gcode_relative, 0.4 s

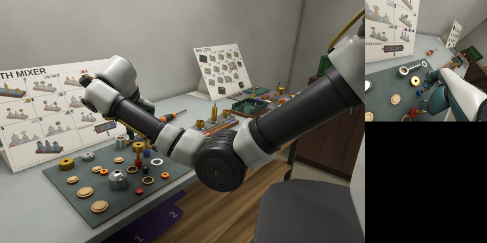R 544 -357 106, 0 0 -100, 11 -99 0, 32, tips 15 23 124, 24 70 125, 6 70 126, -10 40 66, -22 39 60. Base. Camera 165 221 434, 34 -85 -39, -93 -37 2

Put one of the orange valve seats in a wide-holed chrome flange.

G91 G1 X30.6 Y70.5 Z-31.6 A-0.1 B0.1 C1.0 S31.8
